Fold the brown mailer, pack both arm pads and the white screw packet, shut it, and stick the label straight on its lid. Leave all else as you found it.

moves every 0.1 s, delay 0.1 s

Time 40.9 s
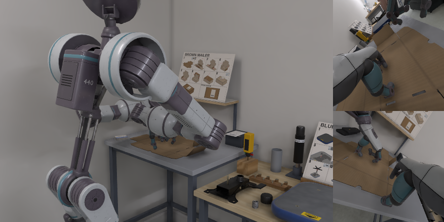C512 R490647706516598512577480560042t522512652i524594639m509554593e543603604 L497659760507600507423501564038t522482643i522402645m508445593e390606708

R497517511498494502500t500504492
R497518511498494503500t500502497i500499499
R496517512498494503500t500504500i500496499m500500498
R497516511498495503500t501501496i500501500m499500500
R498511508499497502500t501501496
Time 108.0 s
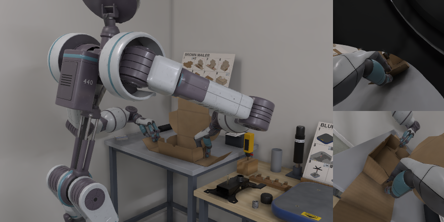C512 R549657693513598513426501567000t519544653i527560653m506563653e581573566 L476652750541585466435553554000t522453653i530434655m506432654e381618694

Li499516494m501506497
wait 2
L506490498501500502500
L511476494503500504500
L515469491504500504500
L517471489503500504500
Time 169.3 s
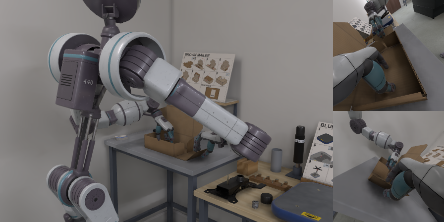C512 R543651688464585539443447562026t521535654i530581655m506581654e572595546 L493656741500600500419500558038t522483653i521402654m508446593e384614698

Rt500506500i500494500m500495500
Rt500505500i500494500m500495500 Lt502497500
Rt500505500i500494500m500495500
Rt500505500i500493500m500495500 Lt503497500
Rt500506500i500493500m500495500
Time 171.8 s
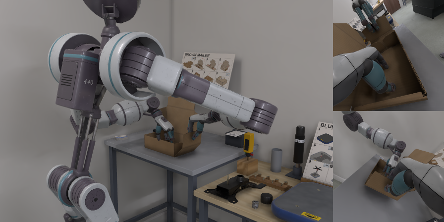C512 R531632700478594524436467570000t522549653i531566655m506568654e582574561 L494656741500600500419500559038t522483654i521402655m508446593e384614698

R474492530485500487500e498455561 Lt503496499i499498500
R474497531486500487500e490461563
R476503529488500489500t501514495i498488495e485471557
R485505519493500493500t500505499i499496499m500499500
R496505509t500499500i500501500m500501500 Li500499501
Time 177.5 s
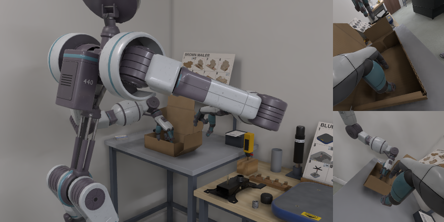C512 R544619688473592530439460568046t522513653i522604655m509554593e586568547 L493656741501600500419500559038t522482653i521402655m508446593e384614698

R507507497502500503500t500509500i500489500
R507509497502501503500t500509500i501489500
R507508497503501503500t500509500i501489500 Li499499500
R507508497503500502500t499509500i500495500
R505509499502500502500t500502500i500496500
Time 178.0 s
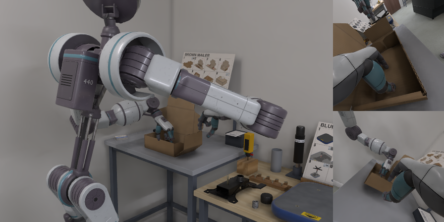C512 R547622685469589534441454567023t522527653i523588655m509554593e584573542 L493656741501600500419500559038t522482653i521402655m508446593e384614698

R503510502501500502500t500503500i500496500
R501511503501500502500i500498500 Li500499500
R501511503t501511498i502489498m500500497e497506500
R501512502501500501500t500502500i500499500m500501500e497505500
R500512502501500502500t500505499i500495499m500500499e497507499
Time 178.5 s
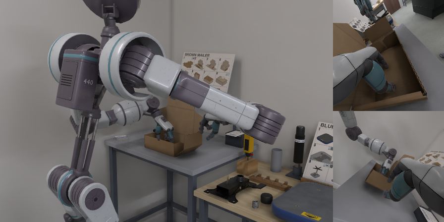C512 R548626685467587537442451565012t522535653i523580654m509554592e582577541 L493656741500600500419500559038t522482653i521402655m508446593e384614698

R500512502501500502500t499497501i499504501m500500502
R501512503501500502500
R501511503502500501500
R501511503502500501500
R501511503501500502500t500499500 Li499500500
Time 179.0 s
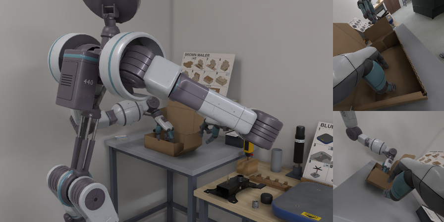C512 R548631685465585540444447564015t521534653i523583655m509554593e580582540 L493656741500600500419500559038t522482653i522402654m508446593e384614698

R500512503501500502500
R500512503
R501512503501500501500
R501511502501500502500
R501511502501500502500
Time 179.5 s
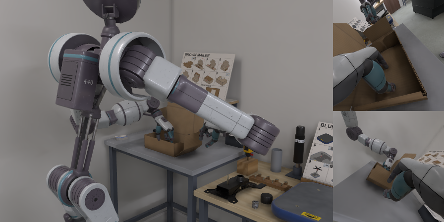C512 R548636685462583541445444562015t521533653i523583655m509554593e577587540 L493656741500600500419500559038t522482653i521402654m508446593e384614698

R499517505501500501500e495508502
R495526508e493512508
R490529513e491514512 Li500500501
R485524518e491513516
R483511521e494507516
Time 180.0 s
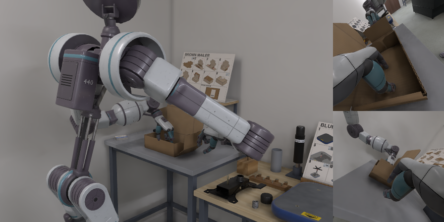C512 R545646688461582543446442561015t521533653i523583655m509554593e574593543 L493656741500600500419500559038t522483653i521402654m508446593e384614698

R483499520e499501514
R486490517t500499500i500502500e502496511
R489490514e502495509
R491491514t500497500i499504500e502496509
R489493514i499504500e501497509 Lt503496500
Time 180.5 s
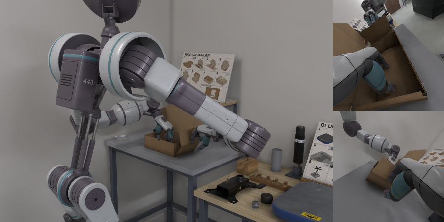C512 R537643696462582542446443561016t521532653i523583654m509554593e573593551 L494656741501600500419500559038t522483653i522402655m508446593e384614698

R488495514t500497500i499505500e500499509
R489495515t500498500i499505500e500498510
R489498514t500497500i499506501e499499511
R489500515i499506501e498500511
R488500515499500500500t500496500i499506500e499498513
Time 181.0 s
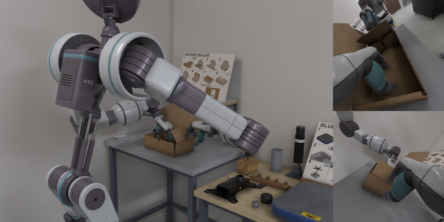C512 R530640702462582542446443561023t521528653i522589655m509554593e573592556 L493656741501600500419500559038t522483653i521402655m508446593e384614698

R488499515498500498500t500496500i499506500
R488498515498500498500t500497500
R487500516498500499500t500497500i499505500 Li499499500
R488503516t501498500
R489505516i500501500
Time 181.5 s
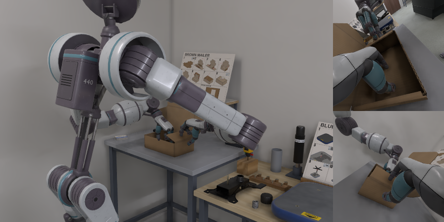C512 R523639709463584540445445563031t521524653i521596655m509554593e573590564 L493656741501600500419500559038t522482653i521402655m508446593e384614698

R491510513498499498500t501498500i500501500e499497515
R496513509495498495500i500499500e504487517
R500512506494497494500t499500500i501497500e505485515 Lt503496501
R501512504496498496500t500504500i501496500m500500499e502490510
R501513502497500497500t500507499i501494499m500500497e501495506
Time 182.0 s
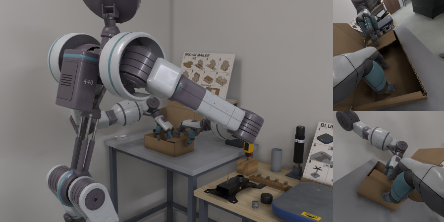C512 R520643713467588534440452564033t521522653i521596655m509554593e573587572 L493656741500600500419500559038t522482653i521402654m508446593e384614698

R502512501497500498500i501494499e501496504
R502509501497500498500t500505499m500500497
R501506502i500495500m500500497 Li500500501
Rt500503500
Rm500500498
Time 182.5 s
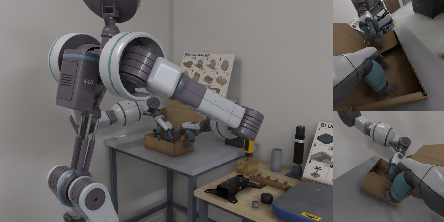C512 R521646713470590532438456566024t521529652i522592654m509554589e573584574 L493656741500600501419500559038t522482654i521402655m508446593e384614698

Rt500504500i500496500m500500498
R501502502501500502500i501495500m500500498 Lt503497500
R501501502505500505500i501495499m500500498
R501501502507500508500t501505499i501495499m500500497 Li500499500
R501501502508500508500t501505500i500497500
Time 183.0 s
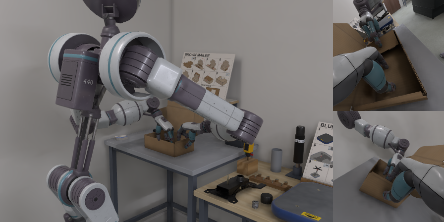C512 R521646712466587535440451563023t521529653i522589654m509554586e572587573 L493656741500600500419500559038t522482654i521402655m508446593e384614698

R501500503508500508500t501503500i500499500 Lt503497500
R500500503508500508500t501503500i499500500m500500501
R500502504507500507500t500503500i500499500m500500501
R499506505t500502500 Li499499500
R498509505501500501500i501499500m500500499 Lt503496500
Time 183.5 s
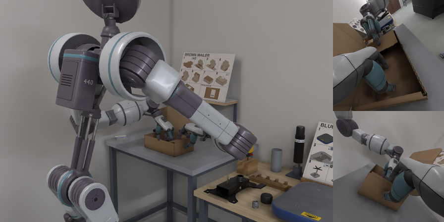C512 R521645712456577546447437556027t521526654i522591655m509554585e565600567 L494656741500600500419500559038t522483653i522402655m508446593e384614698

R497512506499500500500t499501499i500500499
R496514507498500499500t500500499e499500506
R495514507498500498500i500501500e501497507
R495514507497500498500e501497508
R495514508496500498500i500499500m500500509
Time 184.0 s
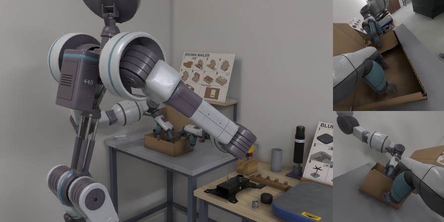C512 R520648713458580544445439558030t521523652i522593654m509555583e565600568 L494656741500600501419500559038t522483653i521402654m508446593e384614698

R495516507494500496500t501506500i500495499m500500508
R496516506492499493500m500500508 Lt504495500
R497517504489499491500m500500506 Li500498501
R499517503487499490500
R500517502487499490500t500504500i500496500e513465523
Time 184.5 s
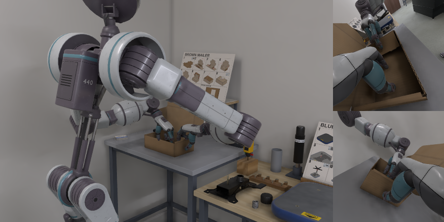C512 R521649713469589534439454565025t521527653i522590654m509555583e570590573 L493656741501600501419500558038t522483653i521402654m508446593e384614698

R500516501488499491500t500503500m500500505e510467523 Lt504495500
R501516500488500492500t500504500i500496500m499500504e507470523 Li501499500
R502517500488500492500t500496501i500503501m499500510e504473523 Lt504496500
R502517500490499493500i499505501m499499511
Rm500499514
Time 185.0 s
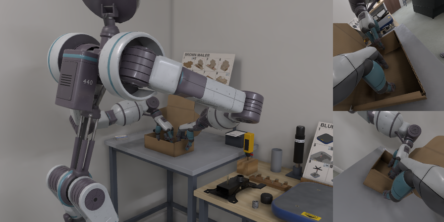C512 R521650712485597517433478571022t522529653i522588654m509555582e577571584 L493656741501600501419500558038t522482653i521401654m508446593e384614698

R502503503500500500500i500501500m500500514 L502504503500500500500
R502504504m500501514 Li501500501
Rm499502514 Li501501501
Lt500500501
Rm499503511 L500504501t498502500
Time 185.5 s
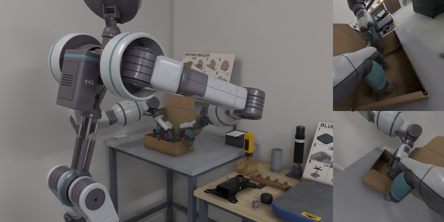C512 R523648713487598517433479571026t521526654i522591655m509553592e578567585 L494656741501600501419500559034t525478653i522402655m508446593e383615698

Lt497504500
Ri500498500m500504508 Lt496504500
R498513499 L500506500499500501500i499499499
R497518498497499501500 L499510499
R495523497496499501500i499498500m500503506 L498515498
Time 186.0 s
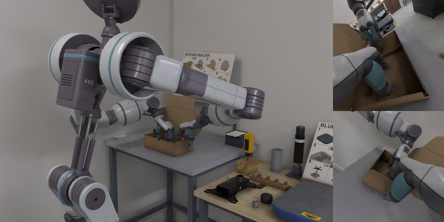C512 R523648713487598518433478571026t521526654i522591655m509554594e578567585 L494656741501600500419500558038t522482653i522402655m508446593e384614698

R494528495495499501500 L498520498499499501500
R493531494495499501500m499501507 L498523498t501500500
R494530494i500500499
Ri500501500m499500509 L498523499
L498523499t503499500
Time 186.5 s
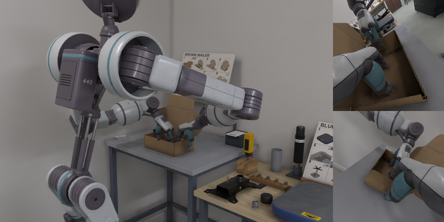C512 R521649712487598515432480571026t521526654i522589654m508556587e576568586 L494656741501600501418500557038t519483653i521402654m508446593e384614698

Lt504499501i501500501
R498526496497499501500t500503500i500498500m500498510
R499524496495499499500t500506500i501494500m500498508e497503505 L498522499t505499501
R499523496494499498500e498497508 L498521499
R500522496494499497500t500505500i500499500m500498508 Lt506499501i501501501
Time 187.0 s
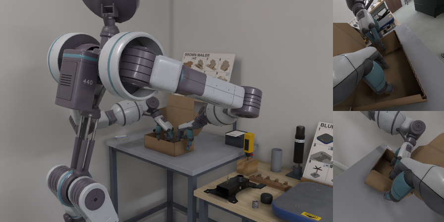C512 R521650712489599511431484571022t522529654i523588655m508556585e576566588 L493656741501600501418500557038t519482653i521401654m508446593e383614698

R500520495495499497500t500505500 Lt506500501
R501517495495500498500t500505500
R501515495t500505500 Lt507500501
R500514496497500500500t500505500m500499508 Lt507500501
R500512496497500499500t500505500m500499507 Li502501501
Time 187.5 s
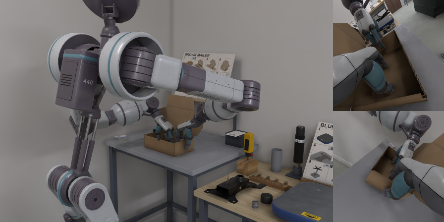C512 R521649712494600505430492571015t522537654i522589655m508556586e576561593 L493656741501600501418500557038t520482653i521401654m508446593e383615698

R499510498497500499500t500505500 Lt508500501
R499508499497500499500t500505500 Li502501501
R498506500t500505500
R498505501498500499500t500504500
R498505501t499501499i500497499
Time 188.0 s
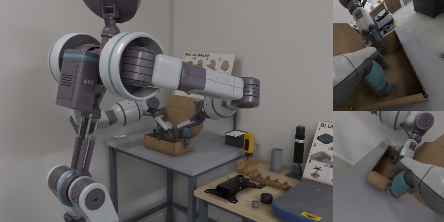C512 R521649711496600502430496571008t522543654i522589655m509554589e576558595 L494656741501600501418500558038t521483653i522402655m508446593e384614698

Rt501513495i502485497m500500501 Lt507499501
R499506501t503524490i504474493m500500497
Rt504531487i505470491m500500496 Lt507499500
Ri504478493m500500496
Rt504531487m500500496
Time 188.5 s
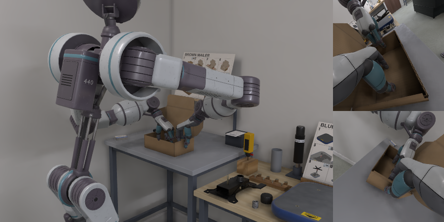C512 R521649711497600501430497571000t522546652i524577653m509554586e576557595 L494656741501600501419500558038t521483654i522402655m508446593e384614698

Ri503481493m500500496
Rm500500496
Rm500500496 Lt507498500i500499500
hold
R497507503m500501498
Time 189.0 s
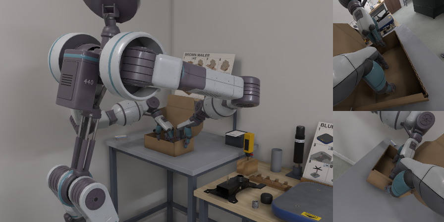C512 R522649711497600501430497572000t522549652i524575652m509555580e576557595 L494656741501600500419501558039t521483653i522402655m508446593e384614698

R497511503
R497516502 Lt507497501
R497520502t503526489i503481493e496509503 Lt508497501
R497524502e495511504
R497528501e494514503
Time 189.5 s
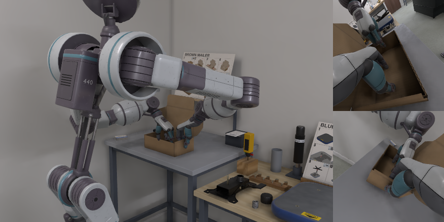C512 R522649711497600502430496572000t522549652i524574652m509556578e576558595 L494656741501600501418500558038t521483653i521402655m508446593e384614698

R497530501e495516503 L498522499498500502500
Re495515503
hold
Lt506497500
hold
R498530501t502523491i502488496m500499502 Li502499500
R498532501t501519493i501492498
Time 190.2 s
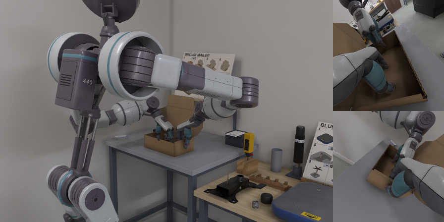C512 R522650711497600502430496572000t522547652i525573651m509557576e576558596 L494656741501600501418500558038t522482653i521402654m508446593e384614698

R497535501t501516494i501495499
R497536500t501515495i500497500 Li502500501
R498536499t501515495i500499500
Rt501515496i500500501 Lt507498501
Ri500501501
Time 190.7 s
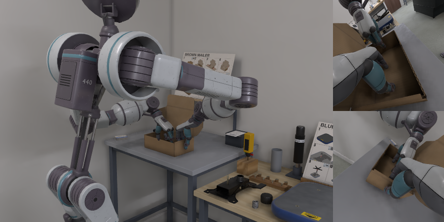C512 R521651712499600503430497571000t522543653i525571651m509555573e575558596 L493656741500600501418500558038t521482653i521401654m508446593e384614698

R499535498t500515496 Li502501501
Rt500515496i499501500m500500504
R500533497499500505500t500512497i499502501m500499505
R500530496501500507500t500502499i499507502m500499510
R501527495503500508500t499493499i498511502m500499516 Li503501501
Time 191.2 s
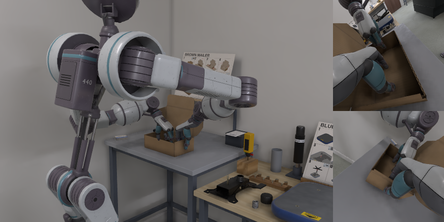C512 R521651712499600503430497571003t522541653i524573652m509555571e575558597 L493656741500600501418500558038t521482653i521401655m508446593e384614698

R501525494504500508500t499490500i498510502 Lt507499500
R501524495503500507500t499490500i499507501m500500518 Li502502501
R500526497501500506500t500494500m500500519 Lt506499500
R498527498500500505500t500498500m500501519
R497529499499500504500m499502519 L498522499t505498500
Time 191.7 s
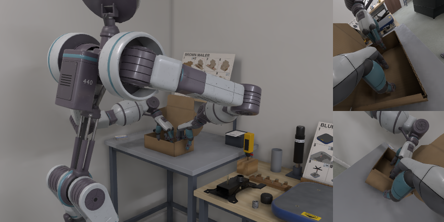C512 R521650712490599511430486570019t521530653i522585655m509553577e576565590 L494656741501600500418500558038t522483653i522402655m508446593e384614698

R496530500498500503500m499503520
R497530500t500501500m499503520
Rm499504521
Rm499505521 Li502500500
Rm498505521 Lt505497501
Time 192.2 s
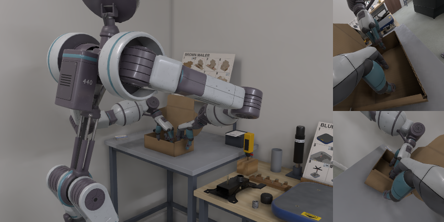C512 R521649712488598514431481570018t521531653i522586655m509553583e577567587 L494656741501600500418501558038t522483653i522403655m508446593e384614698

Rm498506522
Rm499507523 Li501500500
R498526500m499508524e495507507 Lt504496500
R499518499494499500500m499509524 Li501499500
R500510499493499500500m498510524 L498510500499500500500i502499501
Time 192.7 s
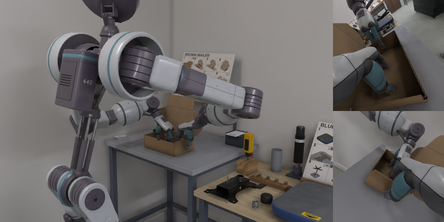C512 R521649711488598515432481570018t521531653i523586655m509553588e577566587 L494656741500600501418500558038t521483654i521402654m508446593e384614698

R499503500493499499500m499510521 L498492499501500499500
R497488504492499496500 L499473498502500499500
R495469507490499493500i500499500m501508512e499455527 L500457499503499498500t498501500i499500500
R499460492490502492500i500496499m500503503 L499455497503499498500t496502500
R504468464492506494500m500493486 L498460495502500498500
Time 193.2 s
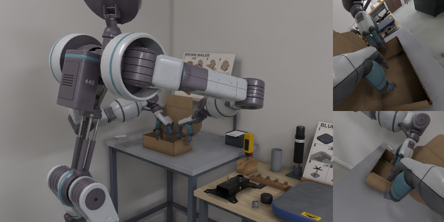C512 R522640712493600506430491571024t521531653i523586655m507563612e579554591 L493645741502600504418499557035t525480653i523401655m508446593e380613700

R505486458495506498500m501491482 L498473496501500499500t498502500
R504496476i499501500m501493485 L500490497
Ri499501500m501497493
hold
Rm500499498
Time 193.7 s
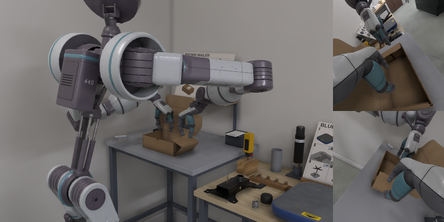C512 R524630699499600499435500576019t521531653i523585655m508555596e585540584 L494631739504600507418499557038t522482653i522401655m508446593e379609702

Rm500499498
R499505497
R498506497e499499502 L499506497
R497507497e499499501 L499508498
R497506498
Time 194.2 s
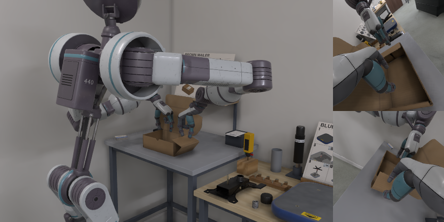C512 R523630700499600499435500576018t521531653i523585655m508554593e584540585 L493632739504600507418500557038t522482653i522401655m508446593e379609702

R498505498 L498506499
hold
hold
hold
Lt500501500i500499500m500500501
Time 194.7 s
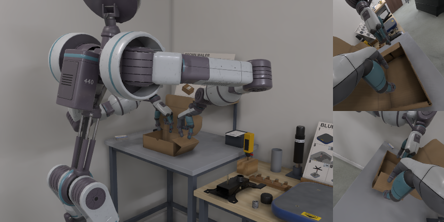C512 R523631699499600499435500576018t521531653i523585655m508554593e584539585 L493633739504600507418500557038t522482653i522401655m508446593e378609702

Lt500507501i501492501m500499512
Lt500518501i504482501m499490535
Lt500522500i506473499m497458556
Lt500524498i507481499m498434548
Lt500517497i503487497m499441526
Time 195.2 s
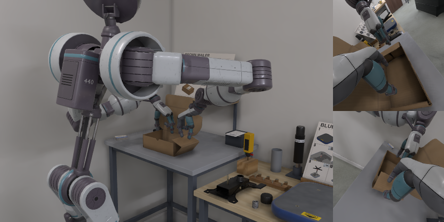C512 R523631699499600499435500576018t521531653i523585655m508554593e584540585 L493633739504600507418500557067t522497655i525384656m507437628e378609702

L500502500t500509498i503495499m500465506
Lt500503499m500482500
Li501496499
hold
hold
